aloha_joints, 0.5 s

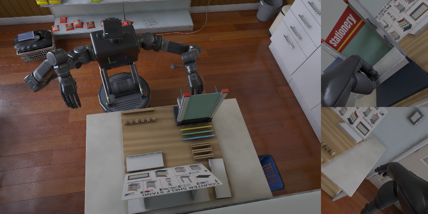R joints 122 56 -47 110 -95 116 -132, 472 -281 1035, 0 0 -100, 100 0 0, 96, tips 15 -12 123, 21 106 124, 4 106 125, -13 107 122, -28 104 102. L joints 86 65 -32 111 59 -76 24, 609 349 958, 42 6 -90, -90 15 -41, 0, tips 15 -41 124, 22 -53 126, 4 -54 125, -13 -50 121, -28 -49 109. Torso joints 95. Base. Camera 1142 -81 1981, -44 19 -88, 32 95 4
[1.502, 1.131, -0.566, 1.936, 1.027, -1.323, 0.415, 0.00, 0.015, -0.041, 0.124, 0.022, -0.053, 0.126, 0.004, -0.054, 0.125, -0.013, -0.050, 0.121, -0.028, -0.049, 0.109, 2.131, 0.982, -0.824, 1.927, -1.656, 2.017, -2.300, 1.00, 0.015, -0.012, 0.123, 0.021, 0.106, 0.124, 0.004, 0.106, 0.125, -0.013, 0.107, 0.122, -0.028, 0.104, 0.102, 0.095, 0.000, 0.000, 0.000]

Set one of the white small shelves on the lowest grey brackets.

[1.431, 1.166, -0.565, 2.008, 0.962, -1.251, 0.448, 0.00, 0.016, -0.061, 0.115, 0.020, -0.040, 0.121, 0.005, -0.048, 0.122, -0.013, -0.049, 0.120, -0.028, -0.049, 0.109, 2.131, 0.982, -0.824, 1.927, -1.656, 2.016, -2.301, 1.00, 0.015, -0.012, 0.123, 0.021, 0.106, 0.124, 0.004, 0.106, 0.125, -0.013, 0.107, 0.122, -0.028, 0.104, 0.102, 0.095, 0.000, 0.000, 0.000]
